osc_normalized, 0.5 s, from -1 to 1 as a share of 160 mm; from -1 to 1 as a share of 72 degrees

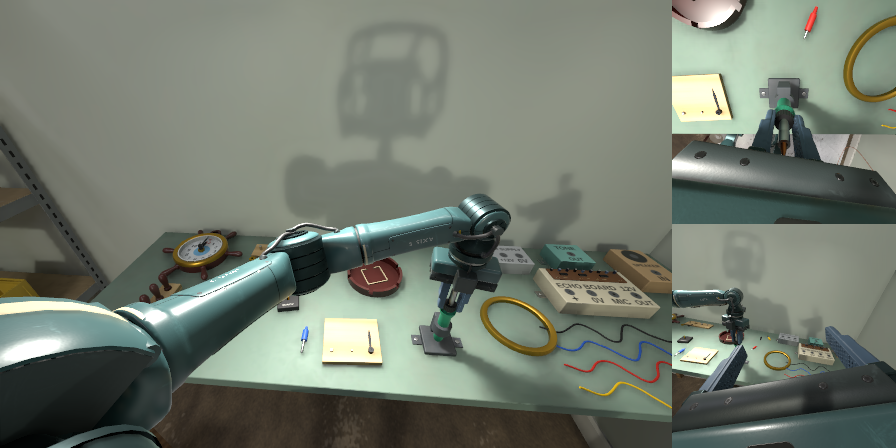R 323 -340 378, 87 48 -7, 47 -80 37, 110. L 533 3 136, 0 0 -100, 19 -98 0, 24. Base. Head 28 34. Camera 107 42 567, 73 39 -55, 47 -88 0

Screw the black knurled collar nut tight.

[0.000, 0.000, 0.000, 0.000, 0.000, 0.000, -1.00, -0.002, 0.003, -0.002, 0.003, 0.000, -0.819, 1.00, 0.000, 0.000, 0.000, 0.000, 0.000]
